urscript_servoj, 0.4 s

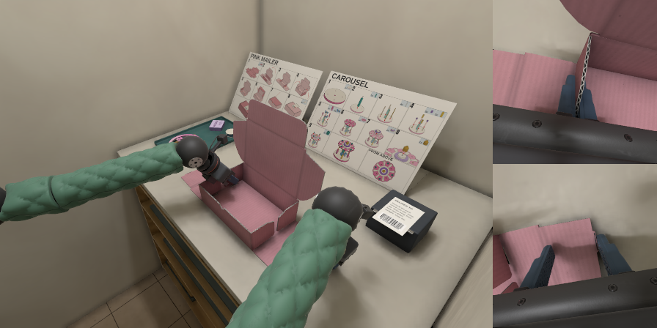R joints 19 8 -16 84 18 -85 15, 813 -156 24, 22 16 -96, 2 -99 -16, 60. L joints 10 14 -18 93 2 -62 22, 804 212 23, 61 1 -79, 2 -100 0, 2. Torso joints 945. Base. Camera 429 -379 589, 48 66 -58, 80 -60 -3
servoj([0.3306, 0.1450, -0.2792, 1.4628, 0.3224, -1.4792, 0.2597]) # right
rq_move(115) # right
servoj([0.1682, 0.2366, -0.3165, 1.6212, 0.0391, -1.0820, 0.3882]) # left
rq_move(250) # left
set_torso([0.945])
set_base([0.000, 0.000, 0.0000])

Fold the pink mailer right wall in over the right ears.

servoj([0.3574, 0.1398, -0.2191, 1.4638, 0.5025, -1.5654, 0.1856]) # right
rq_move(117) # right
servoj([0.1645, 0.2358, -0.3204, 1.6104, 0.0389, -1.0647, 0.3862]) # left
rq_move(255) # left
set_base([0.000, 0.000, 0.0002])
